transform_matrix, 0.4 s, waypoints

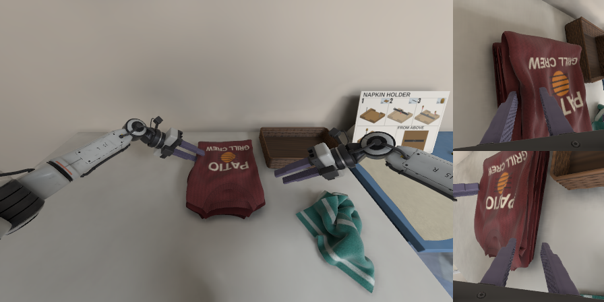R 489 -197 908, 17 70 -69, 0 -70 -71, 44. L 629 125 876, 25 -68 -69, 0 -71 71, 40. Base. Head 0 42. Camera 154 0 1333, 74 0 -67, 0 -100 0
right matrix: 0.986 0.004 0.169 0.489 -0.117 -0.705 0.699 -0.197 0.122 -0.709 -0.694 0.908; gripper: 0.044
left matrix: 0.969 0.001 0.246 0.629 0.175 -0.707 -0.685 0.125 0.173 0.707 -0.686 0.876; gripper: 0.040
base: 0.000 0.000 0.000
head: 0.001 0.734

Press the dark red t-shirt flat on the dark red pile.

right matrix: 0.986 0.004 0.169 0.489 -0.117 -0.705 0.700 -0.197 0.122 -0.709 -0.694 0.908
left matrix: 0.969 0.000 0.246 0.629 0.174 -0.707 -0.685 0.116 0.174 0.707 -0.686 0.875
